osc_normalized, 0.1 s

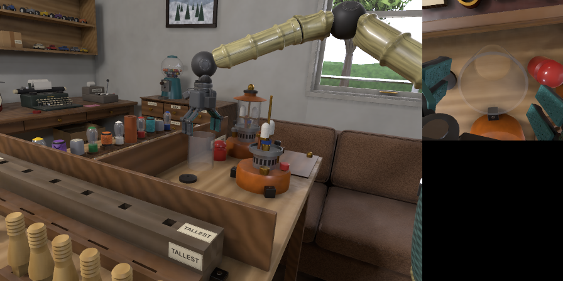R 831 14 122, -1 0 -100, -14 -99 0, 112. Camera 170 702 358, 64 -72 -27, -73 -68 5

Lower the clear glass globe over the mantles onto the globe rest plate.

[0.002, -0.001, -0.039, 0.000, 0.000, 0.000, -1.00]
